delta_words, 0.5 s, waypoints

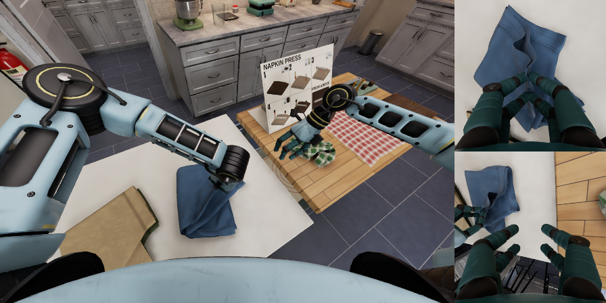R 203 441 310, -40 90 -15, 85 43 30, 34, tips 18 -25 131, 19 25 131, -19 25 131, -19 -25 131. L -21 513 230, -15 96 23, 78 26 -57, 0, tips 20 4 132, 19 -11 132, -19 -6 132, -19 3 132. Base. Head 0 54. Camera 622, 0 81 58, 100 0 0

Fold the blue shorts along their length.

R right 0 tipaway 0 open 1t500500500i500500500m500499500r500500500 L right 1 down 1 near 1 cw 1t499472481i500540471m500537471r500463469 B500500500 E499500
